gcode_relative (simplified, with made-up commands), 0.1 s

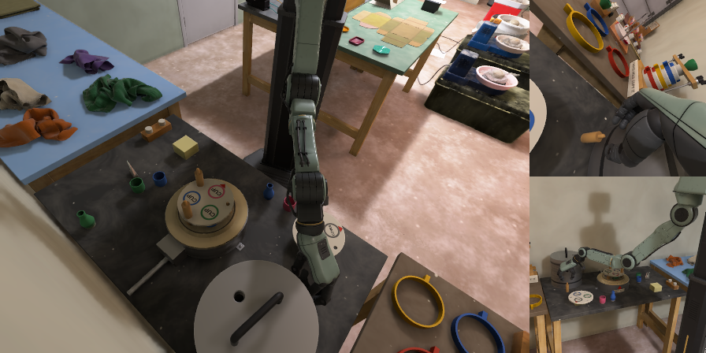R 790 237 114, 31 -21 -93, 57 82 0, 42, tips 19 26 149, 30 86 150, 8 87 150, -13 48 80. Base. Camera 1050 161 816, -61 -14 -78, -32 95 8

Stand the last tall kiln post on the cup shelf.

G91 G1 X0.0 Y0.1 Z-4.1 A0.0 B0.0 C0.0 S39.9
M100 (thumb) -0.1 1.8 0.0
M100 (index) 0.0 -1.2 -0.3
M100 (middle) 0.0 -1.5 0.0
